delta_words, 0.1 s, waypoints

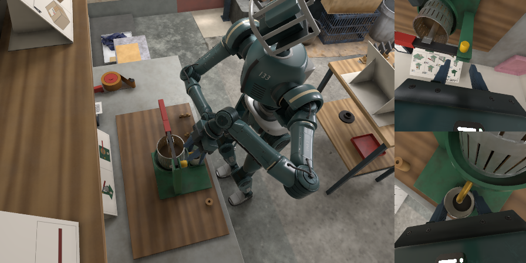R 42 1145 604, -28 84 -47, -86 0 51, 55. L 10 874 488, -56 81 -15, 25 0 -97, 45. Base. Camera 2050, 4 83 55, 100 -5 0

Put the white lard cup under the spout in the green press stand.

R right 0 tipaway 0 open 23 L tipaway 1 ccw 1 B500499500
